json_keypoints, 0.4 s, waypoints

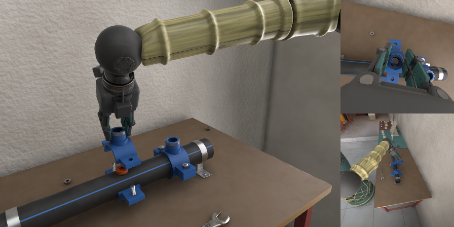R 829 4 189, 51 -5 -86, -10 -99 0, 36. Camera 250 182 453, 80 -46 -37, -51 -86 -4
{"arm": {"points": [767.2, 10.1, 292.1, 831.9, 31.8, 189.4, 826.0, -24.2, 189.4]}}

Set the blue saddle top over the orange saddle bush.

{"arm": {"points": [728.6, 28.0, 274.2, 793.1, 44.7, 171.5, 787.1, -3.5, 171.3]}}
